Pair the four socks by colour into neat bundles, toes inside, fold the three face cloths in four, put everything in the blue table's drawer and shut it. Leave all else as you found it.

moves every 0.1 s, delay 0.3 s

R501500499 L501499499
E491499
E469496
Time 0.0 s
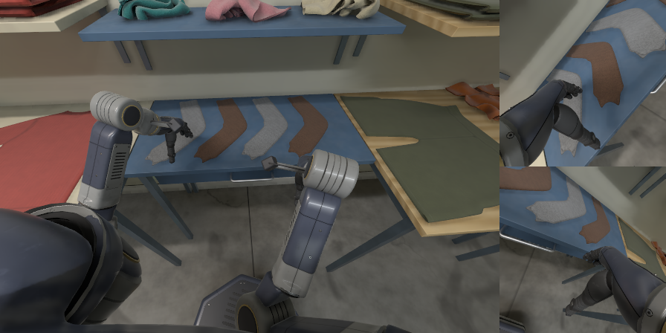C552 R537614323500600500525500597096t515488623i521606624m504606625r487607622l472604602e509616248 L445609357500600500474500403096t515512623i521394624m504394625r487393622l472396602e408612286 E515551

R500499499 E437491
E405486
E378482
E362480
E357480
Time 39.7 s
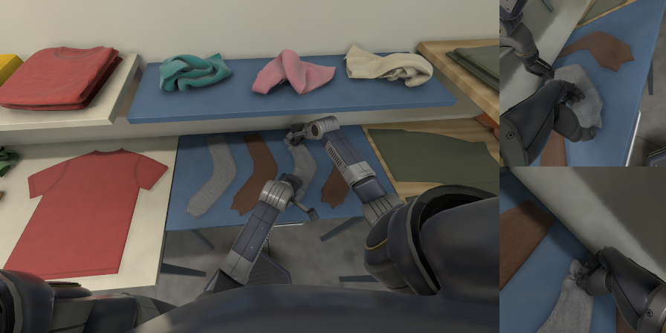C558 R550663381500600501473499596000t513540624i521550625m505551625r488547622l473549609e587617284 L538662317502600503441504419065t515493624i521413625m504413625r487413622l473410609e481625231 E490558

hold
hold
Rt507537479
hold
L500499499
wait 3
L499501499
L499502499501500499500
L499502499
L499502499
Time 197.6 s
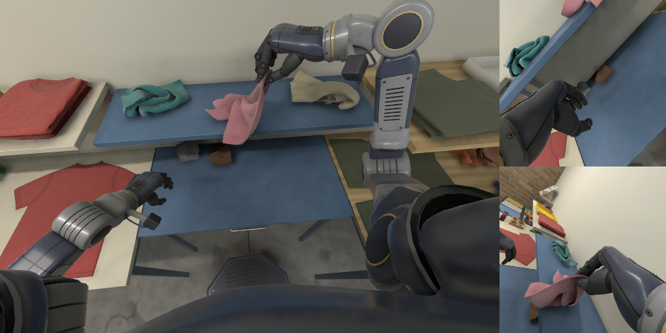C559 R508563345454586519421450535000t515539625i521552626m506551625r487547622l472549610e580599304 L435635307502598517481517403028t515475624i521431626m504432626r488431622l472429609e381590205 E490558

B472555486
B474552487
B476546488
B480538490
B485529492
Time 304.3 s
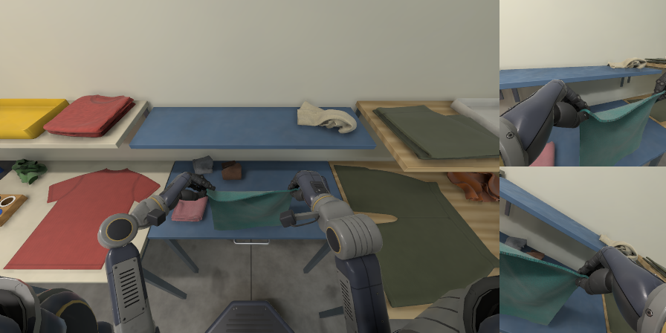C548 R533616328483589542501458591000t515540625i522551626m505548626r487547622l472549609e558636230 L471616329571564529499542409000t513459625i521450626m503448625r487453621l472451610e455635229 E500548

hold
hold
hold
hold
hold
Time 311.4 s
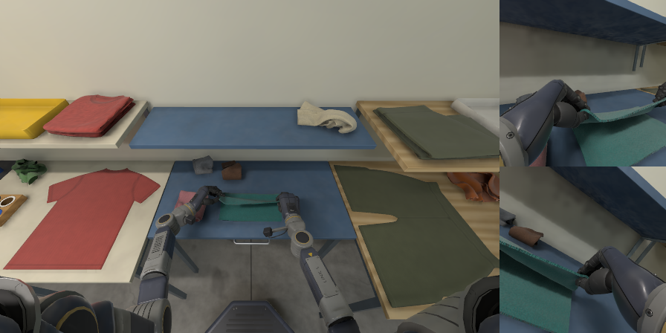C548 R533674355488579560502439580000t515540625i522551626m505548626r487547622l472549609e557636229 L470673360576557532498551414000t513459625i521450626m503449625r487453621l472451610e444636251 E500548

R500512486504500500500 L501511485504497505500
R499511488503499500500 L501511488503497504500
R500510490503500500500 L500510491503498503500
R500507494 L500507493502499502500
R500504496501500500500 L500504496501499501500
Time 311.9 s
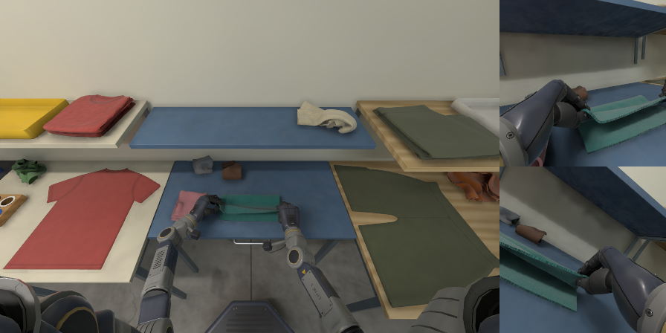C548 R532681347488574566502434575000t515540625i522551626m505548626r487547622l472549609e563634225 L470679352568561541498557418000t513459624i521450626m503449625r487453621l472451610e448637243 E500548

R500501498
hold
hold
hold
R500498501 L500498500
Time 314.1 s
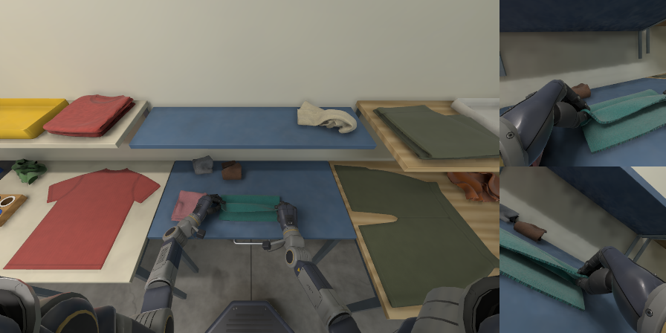C548 R532686351488571570502430572000t515540625i522551626m505548626r487547622l472549609e561636231 L470684357564562545498560420000t513459624i521450626m503449625r487453621l472451610e447637246 E500548

R500499497
L500500499
hold
hold
hold
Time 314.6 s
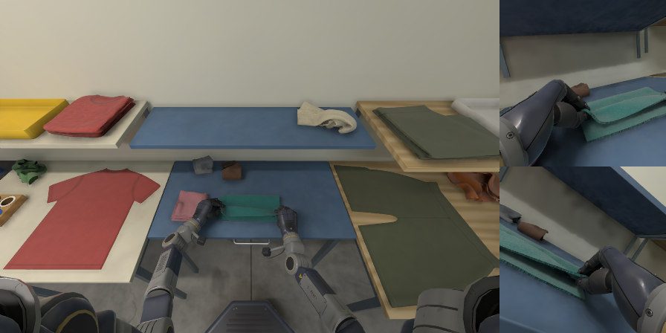C548 R532687348488570570502430571000t515540625i522551626m505548626r487547622l472549609e565635230 L470685353563562547498562421000t513459624i521450626m503449625r487453621l472451610e448637243 E500548

hold
R500498500 L500498500499500500500
R500495501498500500500 L500495501498501499500
R501491503495501500500 L500491502497501498500
R500488505494500500500 L500488504496501498500
R500486507493500500500 L499487506494502498500
R500486507492500500500 L499486508493502498500
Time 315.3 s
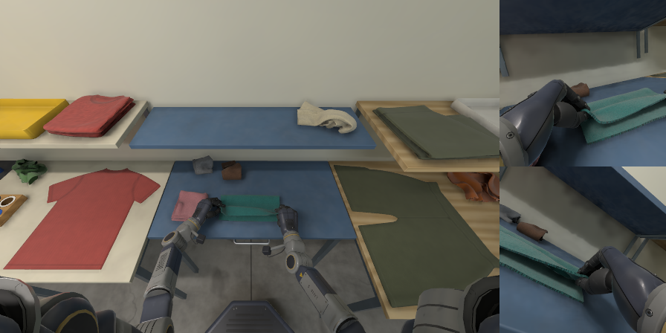C548 R532686348488572568502431573000t515540625i522551626m505548626r487547622l472549609e565635229 L470684354564563545498560420000t513459624i521450626m503449625r487453621l472451610e448637243 E500548

R500488506494500500500 L500489507495501498500
R500491505496499500500 L500492504497501498500
R500493505497500500500 L500493504498501499500
R500493505498500500500e492501503 L500494504497500499500
R501493505498500500500e494501504 L500494505497500499500
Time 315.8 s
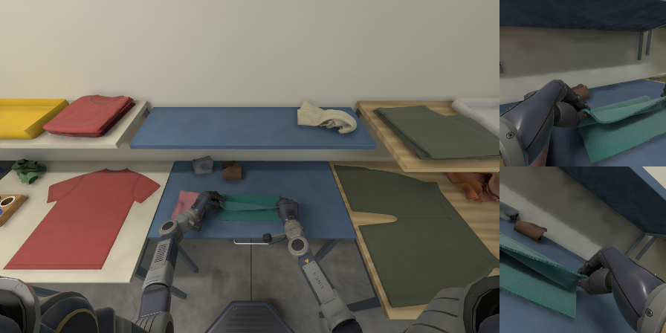C548 R532680352488580559503441581000t515540625i522551626m505548626r487547622l472549609e561635228 L470678357567564536498551414000t513459624i521450626m503448625r487453621l472451610e447637245 E500548

R501493506497500500500e498501507 L500493506497501499500
R500493507496500500500 L500492507497501498500
R500492509496500500500 L500491509497501498500
R500491511496500500500 L501491512496501498500
R500490514495500500500 L501490514495501498500
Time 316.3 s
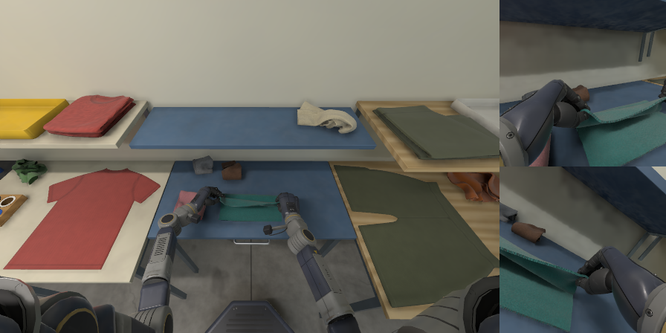C548 R532676355487583555503445583000t515540625i522551626m505548626r487547622l472549609e557636230 L470675360569565532498547412000t513459624i521450626m503448625r487453621l472451610e446637248 E500548

R500491515495500500500 L500491515495501498500
R500493515497499500500 L500494515496501499500
R501496515497499499500 L501496515497500500500
R501499516497500500500 L501499516498500500500
R501502517 L500502518498500500500
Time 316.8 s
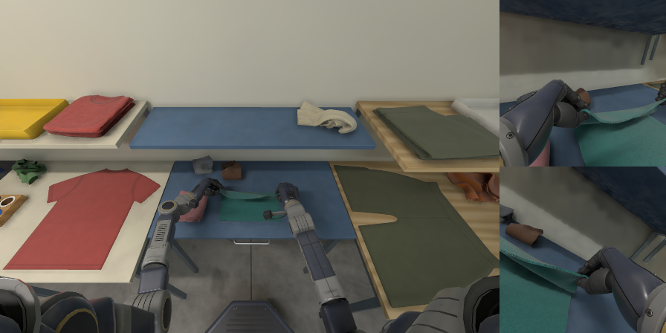C548 R532672362487587548503452588000t515540625i522551626m505548626r487547622l472549609e554637238 L471670367572564526498540408000t513459624i521450626m503449625r487453621l472451610e443636256 E500548

R501505518499500500500 L500505518498500500500
R501507516498500499500 L501507516
R501508511 L500508511499499501500
R501509504 L500509504
R500510497502500501500 L500510497501499501500
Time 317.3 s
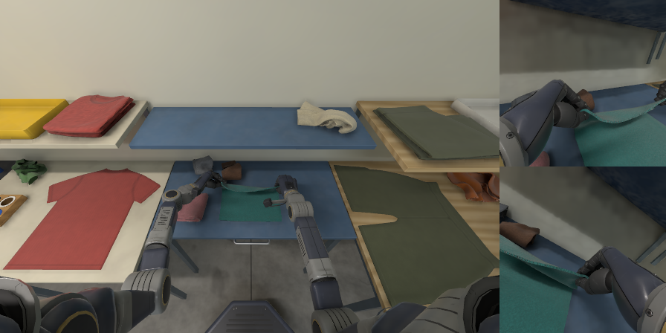C548 R533672371487589544502456590000t515540625i522551626m505548626r487547622l472549609e549637248 L471671377573565522497535406000t513459624i521450626m503448625r487453621l472451610e441632267 E500548

R500513491503500501500 L500512491503499502500
R500514488503500500500 L501513487504499503500
R499513486503500499500 L501512486504499503500
R499510485504500500500 L500510486504499503500
R500508484505500500500 L500507485504499503500
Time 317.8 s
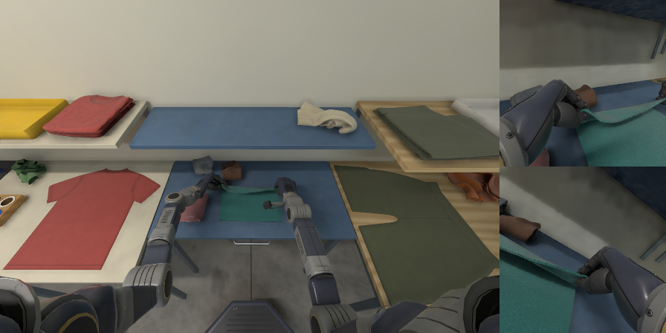C548 R533679372487588545502455589000t515540625i522551626m505548626r487547622l472549609e548636250 L471678377571566524498537407000t513459624i521450626m503448625r487453621l472451610e441631269 E500548

R500506485505501500500 L500505485504499502500
R499503488 L500502488503499501500
R499502491502500500500 L500501491503499501500
R499500494503500500500e494500494 L500501493
R499500493e491500493 L500502493502500500500
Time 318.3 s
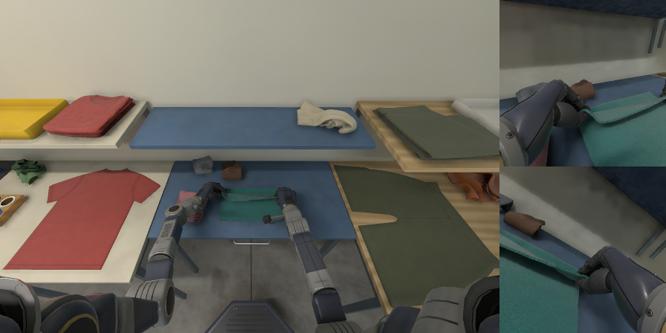C548 R533684365487585552502448586000t515540625i522551626m505548626r487547622l472549609e550637242 L471683370567568531497543410000t513459624i521450626m503448625r487453621l472451610e444634261 E500548

R498502491502500500500e490499492 L500501492502500500500
R500502489503500500500e489499491 L500501490503500501500
R500502487503500500500e486498489 L500501488504500501500
R501501486503500500500e482497489 L500502487503499501500
R502502484504501500500e473494489 L500501486504499501500
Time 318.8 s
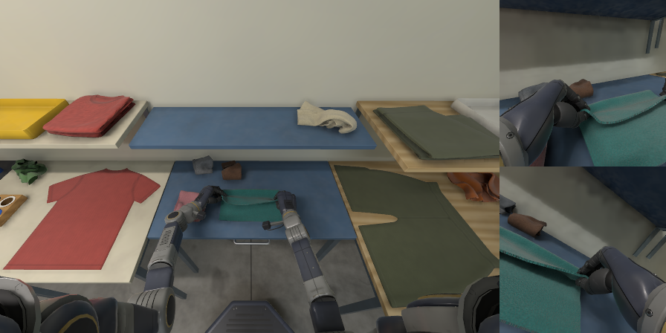C548 R532685362487582555502444583000t515540625i522551626m505548626r487547622l472549609e547637238 L471684367566567534498547412000t513459624i521450626m503448625r487453621l472451610e445635257 E500548

R501504482504501499500e467491491 L500502483505499501500
R500504481504500499500e468490493 L500502482505499501500
R500502482505500500500e473491495 L500502482505500501500
R500501484505500500500e479492497 L500501484505500501500
R500501486504500500500e483493498 L500500486504499500500
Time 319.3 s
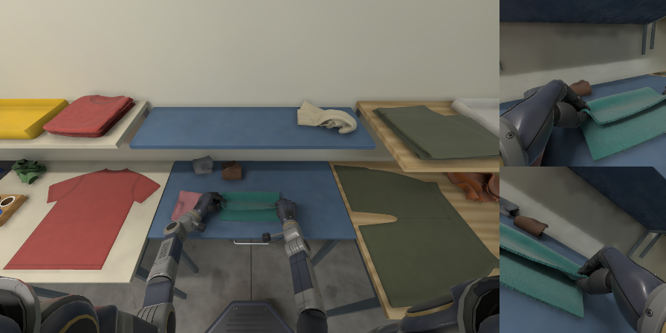C548 R532686354488578561502439579000t515540625i522551626m505548626r487547622l472549609e534634232 L470685359564565541498554416000t513459624i521450626m503449625r487453621l472451610e447637249 E500548

R501501489e488495500 L501500490
R501501493501500500500e492496501 L501500493501500500500
Re496498501
hold
R500499499
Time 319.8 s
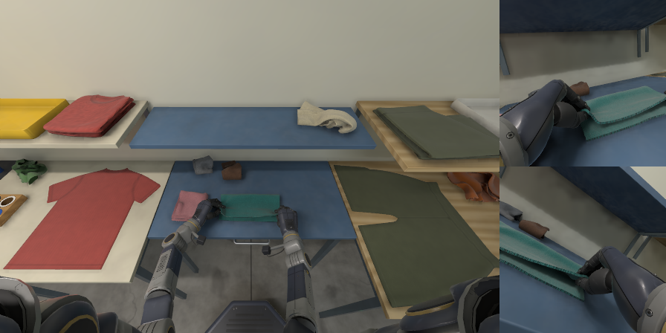C548 R532687347488574567502433574000t515540625i522551626m505548626r487547622l472549609e523629230 L470685353563563545498560420000t513459624i521450626m503449625r487453621l472451610e449637242 E500548

L500499499
L500499499501500500500
Lt507461478
R500499500t504531484i497483492m500494495r500504500l499503500 Lt506470485i498516492m502507496r500496501l499497500
R500498500t501510495i499499498m499506499r500511501l499508501e496499503 L500499500t503492495i500499499m501496498r500489501l499489501
R501498500t500492499i499511500m499510498r500514500l500514500e494498504 L500498500t502509500i500489500m501489500r500486500l499482501
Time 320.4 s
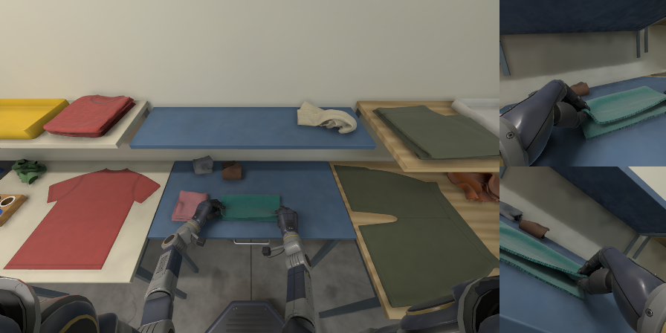C548 R532687347488573567502433574000t515540625i522551626m505548626r487547622l472549609e521629230 L470685352563563546498560420000t513459624i521450626m503449625r487453621l472451610e449637242 E500548

R501498500t499488500i499511499m499513500r500510500l500512500e495498504 Lt502513500i499486500m500488500l501487500
R500497500t500486501i498512499m500515501r500508499e496498503 L501498499t502515501i499487499m500490501r500491500l501494499
Rt500492501i499506500m500509501r500506500l501506500e495498503 L501498499t501508500i499494499m500496500l501498499
R501498500t500498500i499502500m500503500r500504500 L501498500t500502500i500499500
R501498500i500499500m500499500e496498504 L500498500m500501500
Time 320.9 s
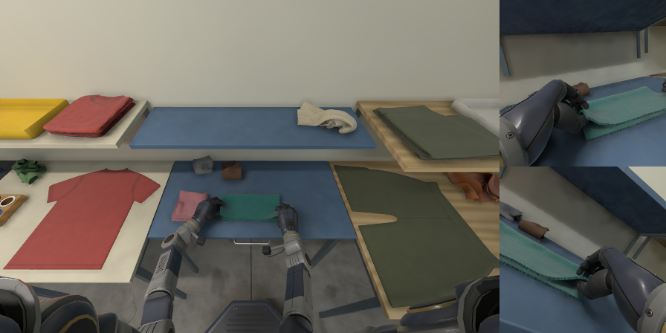C548 R532686347488574567502433574007t515536624i522559626m504557624r487559622l472561609e520628231 L470685352563563546498560420009t515464624i521441626m504439625r487440621l471435611e449637242 E500548

Rt500501500m500498500e496498504 Li500501500
Li500501500
hold
hold
R502499498 L499499499500499501500
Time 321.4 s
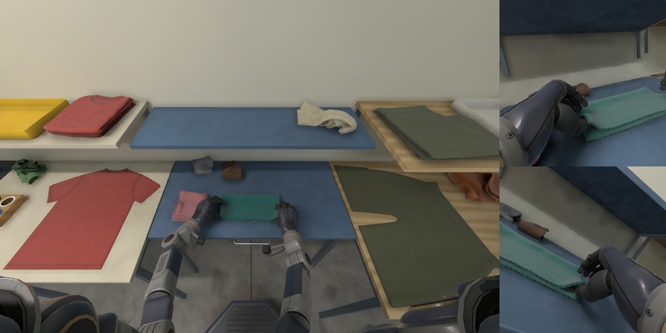C548 R532686347488574567502433574021t515529624i521565625m504564625r487565622l473567609e517627233 L470684353563563546498560420021t515471624i521435625m504435625r487435622l472433610e449637242 E500548

R504499496e496499502 L496499498499499503500
R507499494e495498502 L493498497499498504500
R510499492e497498501 L490497497499496505500
R511499490e496497502 L489497495498495506500
R513499490e494497504 L489496494498496507500
R513497491e494498505 L491495494498497506500
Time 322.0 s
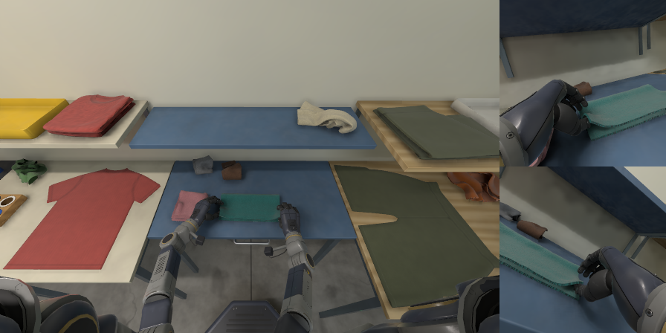C548 R534685346488573567502433574020t515529624i521565625m504564625r487565622l473567609e516626233 L468684352559566547498559419021t515471624i521436625m504435625r487435622l472433610e449637240 E500548

R512496492500499500500e495498505 L494493493498497506500
R512494492499497499500e496498505 L495492492498497505500
R512492493498496499500e498499504 L496490491498498505500
R512489493497495499500e499500504 L496488490498499505500
R512487494497494499500e500500504 L497486490498500504500
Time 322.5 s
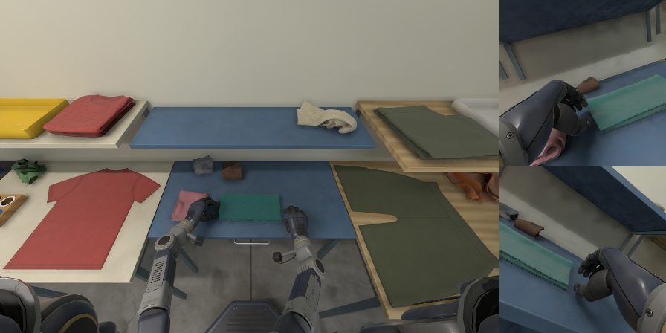C548 R541684341487574567501433574020t515529624i521565625m504564625r487565622l473567609e513625235 L462682349547574548497556417021t515471624i521436625m504435625r487435622l472433610e451636233 E500548

R511485495496493499500e502501505 L497484489498501504500
R510484495496492498500e503502506 L498483488498501504500
R509484496496492498500e503503508 L499484489498501503500
R508486497496493499500e503503509 L499486490
R505489498498495499500e503502508 L500490492499501501500
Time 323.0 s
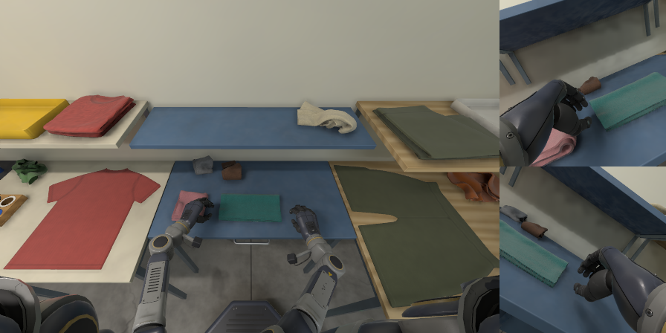C548 R547677338482578560491438578020t515529624i521565625m504564625r487565622l473567609e512625237 L460675344540580545493552415021t515471624i521436625m504435625r487435622l472433610e452635226 E500548

R503493498499497499500e501501506 L500493495
R501497499e501501504 L500497498500501500500
R500499499500499500500e501500502 L500499499
R500499499
hold
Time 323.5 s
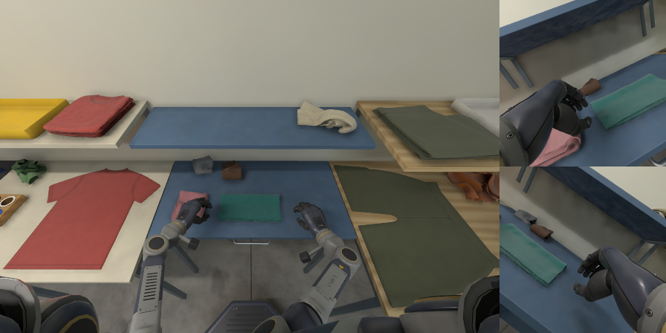C548 R549672337479581554481442580020t515529624i521565625m504564625r487565622l473567609e513625241 L459669340539582543490550414021t515471624i521436625m504435625r487435622l472433610e453634222 E500548

hold
hold
B504498502
B514493510
B528486520
B539481527
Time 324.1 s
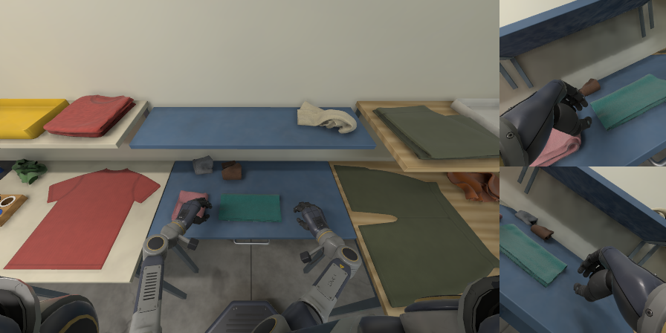C548 R549672337478581554481442579020t515529624i521565625m504564625r487565622l473567609e514625242 L459669340539582543490550414021t515471624i521436625m504435625r487435622l472433610e453634222 E500548

B545478530
B544478530
B537481526
B526488519
B511495509
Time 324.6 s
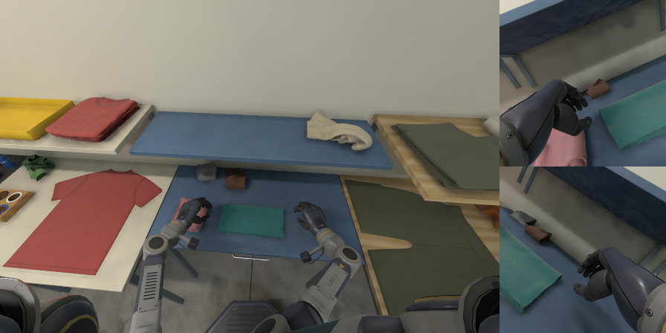C548 R549672337478581554481442579020t515529624i521565625m504564625r487565622l473567609e512626239 L459669340539582542490550414021t515471624i521436625m504435625r487435622l472433610e451634220 E500548

hold
hold
hold
L502501503
hold
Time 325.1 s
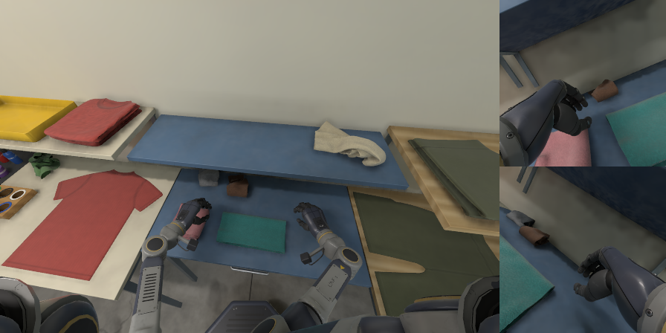C548 R549672336478581554481442579020t515529624i521565625m504564625r487565622l473567609e513625241 L459669339539582543490550414021t515471624i521436625m504435625r487435622l472433610e454634221 E500548

hold
hold
hold
hold
hold
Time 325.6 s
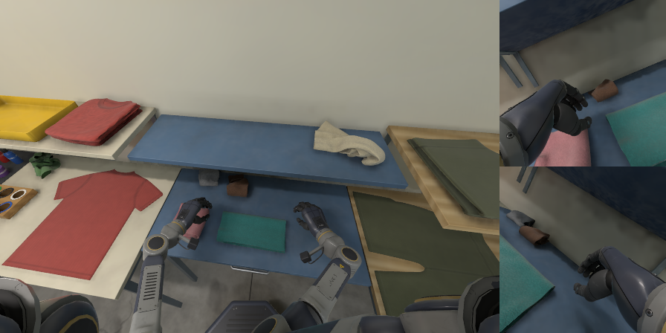C548 R549672336478581554481442580020t515529624i521565625m504564625r487565622l473567609e513625241 L459669340539582542490550414021t515471624i521436625m504435625r487435622l472433610e453634222 E500548

Re496497507
Re491494516
Re489492520
Re490491521
Rt500498500i500501500m500502500r500502500l500502500e491490522
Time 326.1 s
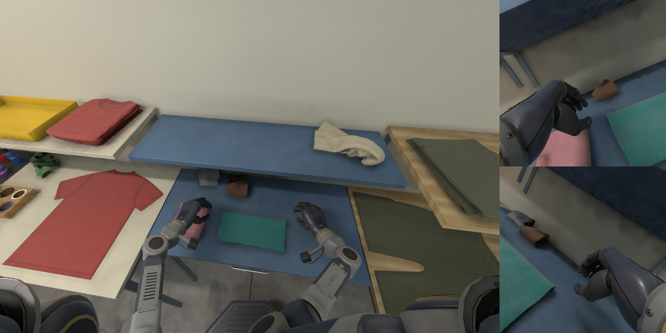C548 R549672337478581554481442579020t515529624i521565625m504564625r487565622l473567609e513625243 L459669340539582543490550414021t515471624i521436625m504435625r487435622l472433610e453634222 E500548

R500500498499499500500t500490500i500510500m500511500r500511500l500510500 L499498498
R500500498498497500500t500489500i500511500m500511500r500511500l500511500 L498497496
R499499496496494499500 L494494493500501501500
R498499495494490498500e513511491 L491491490501502502500
R496500494493487497500m500501500r500501500 L488489488501503503500
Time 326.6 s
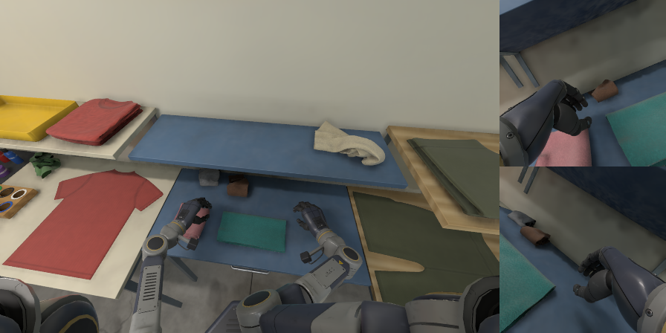C548 R549672336478582553480443580031t515524625i521570625m504570625r487571622l473573610e508621253 L459669339539582543490550414021t515471624i521436625m504435625r487435622l472433610e453634222 E500548

R494501493492485496500 L486487486501503503500
R494502492492484495500 L486486486501503503500
R494502493493484495500 L486486486500503504500
R494502494493484495500 L486485486500503504500
R493503494494484495500 L486485487501503504500
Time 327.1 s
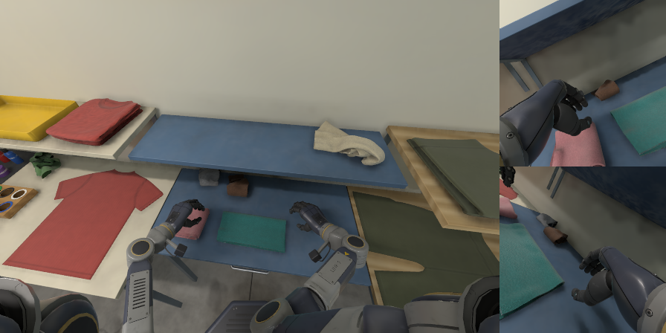C548 R547673333473589536459455579043t515518624i521576625m504576625r487576622l473578609e516626249 L453663334537583542484550415021t515471624i521436625m504435625r487435622l472433610e455633220 E500548

R492503494495484494500 L486486487501503504500
R492503494496484494500 L487486488501503503500
R492504494497483495500 L487485488501503504500
R491506493497483495500 L486485488501503504500
R491507493498484494500 L487485489501503505500
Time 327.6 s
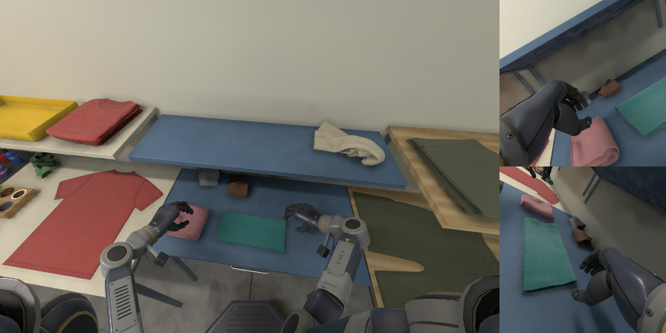C548 R543675329475595516431471566043t515518624i521576625m504576625r487576622l473578609e531633245 L444656326533585541475550417021t515471624i521436625m504435625r487435622l472433610e456633219 E500548

R490506495499483494500 L487485489500504505500
R488507496499482495500 L487485489499504505500
R488508496500482495500e496498514 L487485490498503506500
R490508496501484495500e503500508 L489485491499503506500
R492507496501486496500e505500505 L491487492499503506500
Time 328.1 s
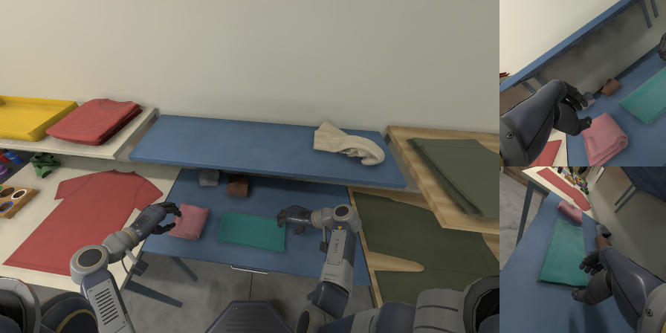C548 R538678326482598505411482541043t515518624i521576625m504576625r487576622l473578609e539635247 L437647320528587540466548419021t515471624i521436625m504435625r487435622l472433610e457634222 E500548

R494505496500489497500e503500505 L493490494499502505500
R496503498500493498500 L496494496
R497502499 L498497497500501501500
R499500499501499500500
L500499499500500500500
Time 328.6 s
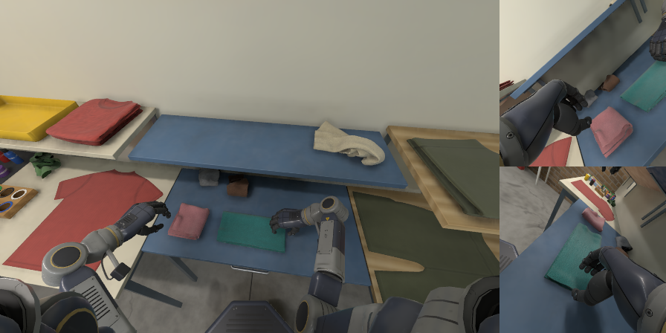C548 R533682324489599501402489516043t515518624i521576625m504576625r487576622l473578609e540635252 L431641317520590538458543420021t515471624i521436625m504435625r487435622l472433610e456635228 E500548

hold
R500500499
hold
hold
L501500500
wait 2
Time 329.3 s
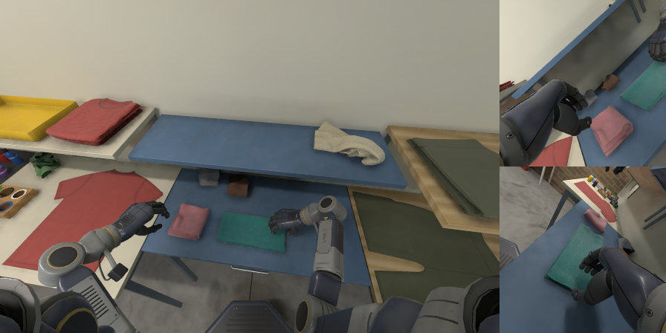C548 R533683324490599502402489514043t515518624i521576625m504576625r487576622l473578609e540635252 L431640316520591537457543420021t515471624i521436625m504435625r487435622l472433610e456635229 E500548

R501503499
R501507499
R501508499
R502508499
R502508499
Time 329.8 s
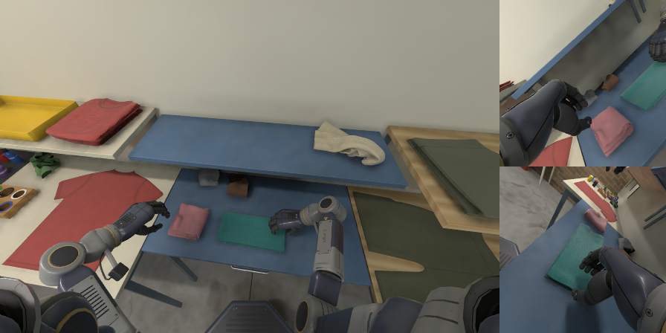C548 R533683324490599502402489514043t515518624i521576625m504576625r487576622l473578609e540635252 L431641316520590537457543420021t515471624i521436625m504435625r487435622l472433610e456635229 E500548

R501507499
R501504499
hold
hold
hold
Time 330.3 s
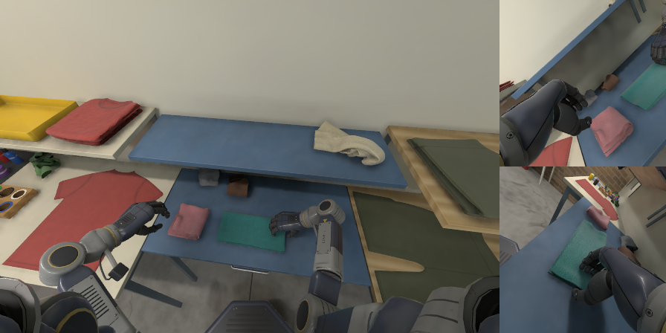C548 R534688324489599501402489514043t515518624i521576625m504576625r487576622l473578609e540635253 L431641316520590537457543420021t515471624i521436625m504435625r487435622l472433610e456635229 E500548

R500500499
R500501499
hold
hold
R500501499
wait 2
R500501499
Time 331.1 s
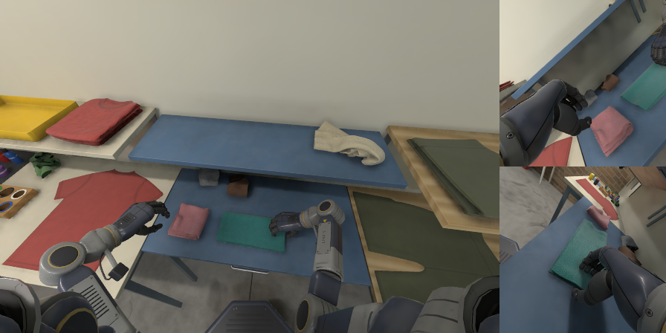C548 R534689324489599502402489514043t515518624i521576625m504576625r487576622l473578609e540635253 L431641316520590537457543420021t515471624i521436625m504435625r487435622l472433610e456635229 E500548

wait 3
Rt500505500i500495500m500495500r500495500l500496500
R499501499
Rm500495500r500495500l500496500
R499501499t500505500i500495500m500495500r500495500l500496500
R499500499i500495500m500495500r500495500l500496500
R499501499t500505500i500495500m500495500r500495500l500496500
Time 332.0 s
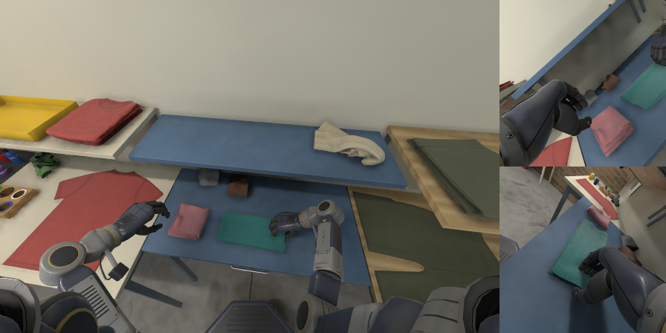C548 R533689324490599502402489514036t515521624i521572625m504572625r487572622l473575609e540635253 L431641317520590537457543420021t515471624i521436625m504435625r487435622l472433610e456635229 E500548

Rt500505500i500495500m500495500r500495500l500495500
R500501499t500505500i500495500m500495500r500495500l500495500
R500501499t500505500i500494500m500495500r500495500l500495500
R499501499t500505500i500494500m500494500r500495500l500495500
Rt500505500i500494500m500494500r500495500l500494500
